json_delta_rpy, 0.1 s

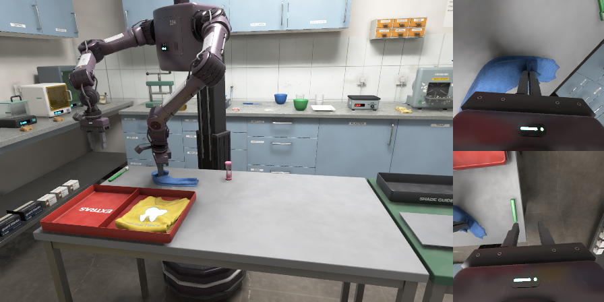R 469 -132 152, 0 0 -100, 51 -86 0, 40. L 307 74 27, -13 -28 -95, -39 -87 30, 3. Base. Camera 975 1063 509, -71 -63 -32, -66 75 -2

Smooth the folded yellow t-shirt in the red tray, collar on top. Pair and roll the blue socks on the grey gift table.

{"left": {"position": {"x": -0.1, "y": -0.2, "z": 0.1}, "rotation": {"roll": 0.8, "pitch": -0.5, "yaw": 0.0}, "grip": 0.00}}
